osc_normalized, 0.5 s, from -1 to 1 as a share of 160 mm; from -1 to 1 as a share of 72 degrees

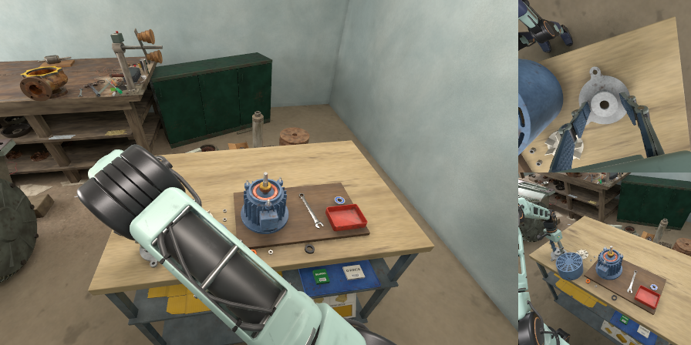R 488 410 34, 0 -1 -100, 1 100 -1, 68. Base. Head -7 40. Camera 4 125 709, 76 -9 -65, -11 -99 0

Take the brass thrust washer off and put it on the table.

[0.022, -0.090, 0.324, 0.000, 0.000, 0.000, 0.24, 0.000, 0.000, 0.000, 0.000, 0.000]
